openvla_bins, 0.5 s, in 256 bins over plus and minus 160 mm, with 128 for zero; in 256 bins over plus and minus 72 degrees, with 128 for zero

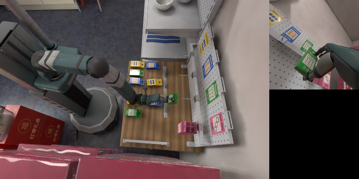R 210 67 833, 97 22 9, 14 -23 -96, 52, tips 15 0 125, 15 91 126, 6 45 64. Base. Camera 981, -7 -41 -91

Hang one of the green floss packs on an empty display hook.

136 130 125 127 136 124 98 128 128 128 128 128 128 128 128 128 128 128 128
